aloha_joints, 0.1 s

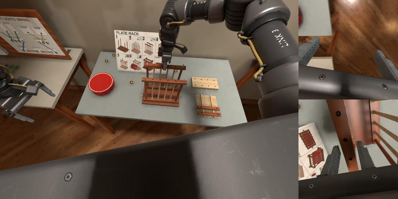R joints 97 17 -120 74 -65 14 75, 611 -199 1041, 0 0 -100, -96 28 0, 34. L joints 119 59 -122 129 -75 7 -143, 402 381 1132, 0 0 -100, -87 50 0, 110. Torso joints 895. Base. Head -11 61. Camera 114 -12 1573, 47 -9 -88, -18 -98 0
[2.073, 1.022, -2.130, 2.253, -1.318, 0.119, -2.490, 1.00, 1.698, 0.288, -2.090, 1.297, -1.134, 0.241, 1.314, 0.31, 0.895, 0.000, 0.000, 0.000, -0.186, 1.069]

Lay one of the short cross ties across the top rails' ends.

[2.073, 1.023, -2.130, 2.254, -1.318, 0.118, -2.489, 1.00, 1.717, 0.294, -2.083, 1.310, -1.149, 0.249, 1.317, 0.31, 0.895, 0.000, 0.000, 0.001, -0.186, 1.069]
